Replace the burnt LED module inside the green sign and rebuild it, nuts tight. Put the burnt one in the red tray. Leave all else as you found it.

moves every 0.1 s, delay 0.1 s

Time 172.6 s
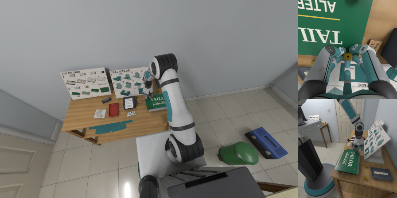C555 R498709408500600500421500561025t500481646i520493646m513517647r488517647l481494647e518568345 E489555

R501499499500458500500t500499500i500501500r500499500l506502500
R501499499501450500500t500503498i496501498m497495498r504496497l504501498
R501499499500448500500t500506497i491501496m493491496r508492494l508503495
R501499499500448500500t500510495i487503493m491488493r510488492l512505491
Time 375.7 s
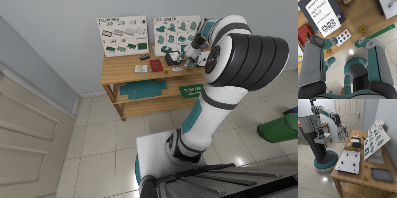C555 R562608412497597524526524406071t500450647i538488647m524533647r477532647l460487647e544530298 E489555

R453492492481498497500t500511500i489503500m493490500r507491500l511503500
R463494494485498498500t500511500i490503500m493491500r506492500l512503500
R475496496490499499500t500511500i495502500m497496500r502496500l505501500
R487498497494499500500t500511500i496501500m497496500r502497500l505502500
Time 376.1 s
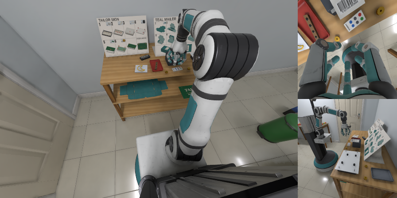C555 R546605409501600502529502404045t500464646i527491647m517523647r484522647l472491647e541533306 E489555

Rt500505500i498500499m499498499l502501499
R500500499499500501500t500507497i485505494m491487494r509488494l516505494
Rt500501500i499500500m500499500r500499500l502501500
Rt500503501
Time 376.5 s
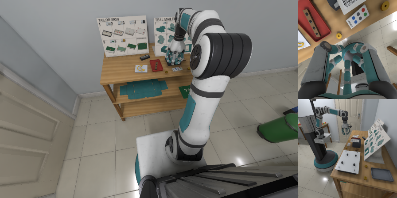C555 R544605408500600500529499404029t500473645i518494644m512516644r489516644l481494644e540533307 E489555

Rt500508498i492503496m495493496r505493496l508503496
Rt500499501i503499501m502503501r498503501l497499501
R502500499t500500501i502500500m501501500r499501500l498499500
Rt500497502i507498503m504506503r496506503l493497503
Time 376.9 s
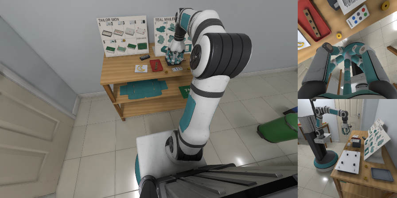C555 R544605408500600500529500404028t500475646i519494644m512516645r488516644l481494645e541533307 E489555

hold
hold
B501498500
Rl499500500 B503493500
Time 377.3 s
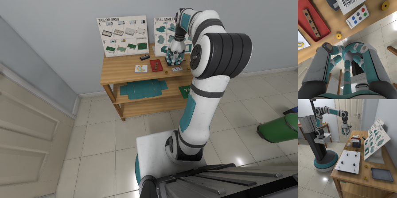C555 R545605408500600500529500404035t500474647i524492646m515520647r485520646l476492647e541533307 E489555

B506485500
B509476500
B512468501
B514461501
